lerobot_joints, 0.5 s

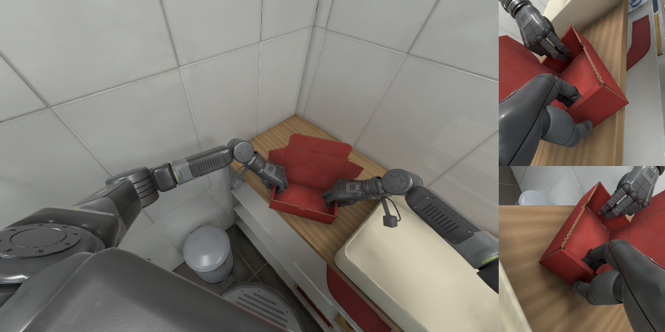R joints 53 36 -69 79 91 -57 -69, 485 -125 835, 16 -1 -99, -8 100 -2, 5, tips 16 46 123, 23 66 125, 6 66 124, -10 44 56, -22 42 51. L joints 41 35 -56 86 82 -54 -60, 467 92 834, 16 -10 -98, -7 99 -11, 5, tips 15 -36 123, 23 -56 124, 6 -56 124, -10 -43 56, -22 -42 51. Torso joints 361. Base. Head 22 50. Camera 62 30 1449, 59 24 -77, 38 -93 0
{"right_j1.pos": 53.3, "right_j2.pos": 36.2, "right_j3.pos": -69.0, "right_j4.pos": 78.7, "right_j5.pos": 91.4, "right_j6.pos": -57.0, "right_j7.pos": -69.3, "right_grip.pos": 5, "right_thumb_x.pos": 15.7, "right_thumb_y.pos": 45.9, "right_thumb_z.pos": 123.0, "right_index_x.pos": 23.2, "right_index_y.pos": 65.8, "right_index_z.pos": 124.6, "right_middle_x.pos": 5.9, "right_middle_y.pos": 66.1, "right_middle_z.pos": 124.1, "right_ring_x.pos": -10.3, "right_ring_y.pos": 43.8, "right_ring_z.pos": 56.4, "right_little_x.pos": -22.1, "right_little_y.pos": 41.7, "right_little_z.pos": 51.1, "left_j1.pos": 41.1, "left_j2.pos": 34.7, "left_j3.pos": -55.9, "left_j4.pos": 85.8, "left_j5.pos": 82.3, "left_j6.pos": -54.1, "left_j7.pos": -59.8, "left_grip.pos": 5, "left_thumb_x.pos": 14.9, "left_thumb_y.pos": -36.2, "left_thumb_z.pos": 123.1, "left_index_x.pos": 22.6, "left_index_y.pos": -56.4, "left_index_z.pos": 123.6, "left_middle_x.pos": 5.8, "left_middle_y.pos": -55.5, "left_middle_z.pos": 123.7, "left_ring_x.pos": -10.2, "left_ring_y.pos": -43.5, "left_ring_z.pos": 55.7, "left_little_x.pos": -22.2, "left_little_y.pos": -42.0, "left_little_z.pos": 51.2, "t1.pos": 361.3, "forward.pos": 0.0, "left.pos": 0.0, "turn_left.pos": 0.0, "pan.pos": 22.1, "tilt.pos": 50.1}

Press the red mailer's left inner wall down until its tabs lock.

{"right_j1.pos": 53.0, "right_j2.pos": 35.8, "right_j3.pos": -69.3, "right_j4.pos": 77.6, "right_j5.pos": 91.7, "right_j6.pos": -57.4, "right_j7.pos": -69.7, "right_grip.pos": 0, "right_thumb_x.pos": 17.0, "right_thumb_y.pos": 60.3, "right_thumb_z.pos": 116.5, "right_index_x.pos": 22.7, "right_index_y.pos": 60.8, "right_index_z.pos": 123.4, "right_middle_x.pos": 5.9, "right_middle_y.pos": 62.3, "right_middle_z.pos": 122.7, "right_ring_x.pos": -10.4, "right_ring_y.pos": 43.1, "right_ring_z.pos": 56.7, "right_little_x.pos": -21.7, "right_little_y.pos": 41.7, "right_little_z.pos": 51.2, "left_j1.pos": 40.4, "left_j2.pos": 33.7, "left_j3.pos": -56.4, "left_j4.pos": 83.3, "left_j5.pos": 82.4, "left_j6.pos": -53.7, "left_j7.pos": -61.5, "left_grip.pos": 0, "left_thumb_x.pos": 17.0, "left_thumb_y.pos": -49.6, "left_thumb_z.pos": 118.9, "left_index_x.pos": 22.6, "left_index_y.pos": -52.4, "left_index_z.pos": 122.6, "left_middle_x.pos": 5.8, "left_middle_y.pos": -48.5, "left_middle_z.pos": 121.7, "left_ring_x.pos": -10.3, "left_ring_y.pos": -43.3, "left_ring_z.pos": 55.9, "left_little_x.pos": -21.8, "left_little_y.pos": -42.1, "left_little_z.pos": 51.4, "t1.pos": 360.4, "forward.pos": -0.1, "left.pos": -0.1, "turn_left.pos": 0.0, "pan.pos": 22.2, "tilt.pos": 50.1}
